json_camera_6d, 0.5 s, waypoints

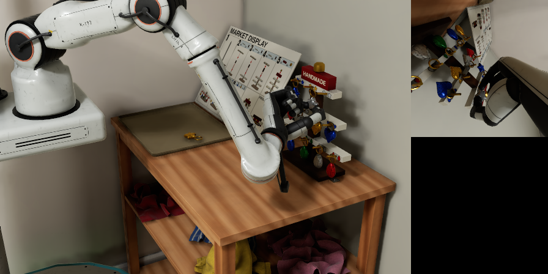R 287 -85 1389, 85 -44 28, -46 -36 81, 9, tips 25 44 155, 25 86 157, 9 63 95, -14 59 85, -30 57 77. Camera 726, -1 -91 -42
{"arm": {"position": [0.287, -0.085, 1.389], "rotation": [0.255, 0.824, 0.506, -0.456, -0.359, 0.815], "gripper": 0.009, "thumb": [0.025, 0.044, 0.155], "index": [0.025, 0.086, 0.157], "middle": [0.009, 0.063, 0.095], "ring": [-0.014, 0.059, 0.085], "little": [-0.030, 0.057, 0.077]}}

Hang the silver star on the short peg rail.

{"arm": {"position": [0.292, -0.084, 1.394], "rotation": [0.160, 0.870, 0.466, -0.457, -0.354, 0.816], "gripper": 0.000, "thumb": [0.025, 0.047, 0.154], "index": [0.025, 0.083, 0.156], "middle": [0.009, 0.063, 0.096], "ring": [-0.014, 0.059, 0.085], "little": [-0.030, 0.058, 0.076]}}
